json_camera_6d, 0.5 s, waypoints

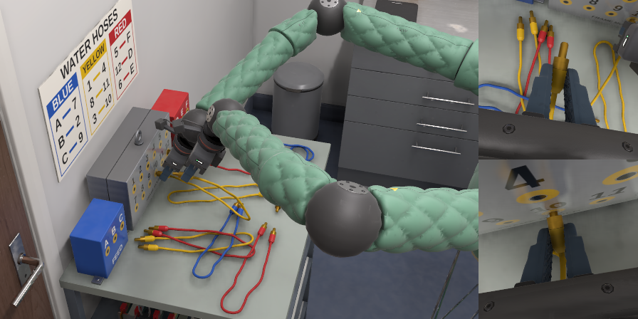R -202 39 1818, -46 60 66, 26 -61 74, 14. L -123 34 1591, -46 60 66, 26 -62 74, 14. Base. Camera 1238, 1 -78 -63
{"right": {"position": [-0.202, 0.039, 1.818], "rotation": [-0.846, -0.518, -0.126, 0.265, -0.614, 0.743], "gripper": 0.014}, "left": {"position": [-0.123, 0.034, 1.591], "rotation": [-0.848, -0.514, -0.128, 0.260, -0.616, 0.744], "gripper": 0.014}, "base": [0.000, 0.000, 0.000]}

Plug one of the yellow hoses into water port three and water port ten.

{"right": {"position": [-0.218, 0.036, 1.822], "rotation": [-0.834, -0.533, -0.143, 0.261, -0.610, 0.748], "gripper": 0.000}, "left": {"position": [-0.124, 0.034, 1.591], "rotation": [-0.848, -0.514, -0.130, 0.259, -0.616, 0.744], "gripper": 0.000}, "base": [0.000, 0.000, 0.000]}
